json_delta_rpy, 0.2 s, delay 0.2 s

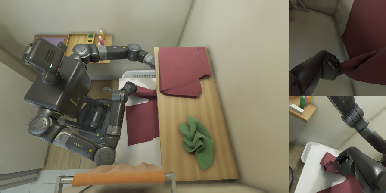R 350 142 122, 1 9 -100, 13 99 9, 0, tips 19 50 120, 22 60 126, 4 52 123, -13 51 122, -28 52 109. L 751 242 87, 50 35 -79, -57 82 0, 0, tips 17 -47 121, 23 -62 126, 4 -61 125, -12 -55 122, -28 -57 109. Base. Camera 529 -230 987, -7 38 -92, 97 23 3

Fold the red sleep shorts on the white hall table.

{"right": {"position": {"x": 0.0, "y": 0.7, "z": -0.1}}}
